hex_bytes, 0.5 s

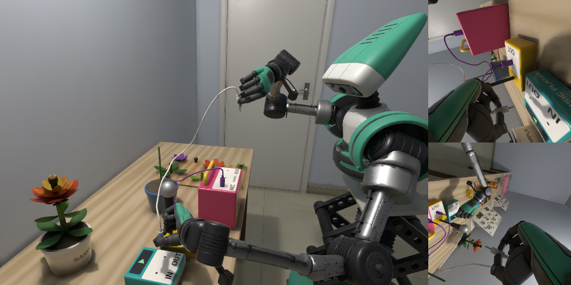R 64 129 717, -88 48 1, -1 1 -100, 0, tips 19 35 106, 19 55 108, 7 45 62, -10 43 55, -22 42 51. L -135 421 504, -86 46 22, -24 1 -97, 1, tips 16 -34 107, 19 -55 108, 7 -45 62, -10 -44 55, -22 -42 51. Base. Camera 527, 0 33 94, 100 -1 0

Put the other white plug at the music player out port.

800800800800800800FFF8008008008008008008008008008008008008008008009287D787A80B7CE7AFFFC800800800800800800800800800800800800800800800800800800
